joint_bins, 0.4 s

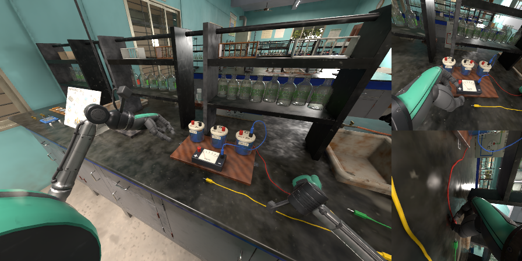R joints 36 35 -51 109 -8 -88 16, 531 -218 17, 19 -69 -70, 96 27 0, 0, tips 15 36 124, 16 58 126, 7 44 65, -10 41 58, -22 40 52. L joints 4 42 31 128 73 -83 46, 432 297 222, 17 -69 -70, -97 -25 0, 16, tips 15 -25 124, 15 -69 126, 6 -44 74, -10 -40 66, -22 -39 60. Torso joints 289. Base. Head 25 28. Camera 119 39 485, 76 37 -53, 42 -91 -3

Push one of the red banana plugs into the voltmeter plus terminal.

138 135 148 165 149 94 109 1 128 123 130 127 133 130 128 129 127 128 130 127 128 128 128 128 128 128 128 128 128 128 42 128 128 128 128 128 128 128 128 128 128 128 128 128 128 128 128 128 128 128 128 128
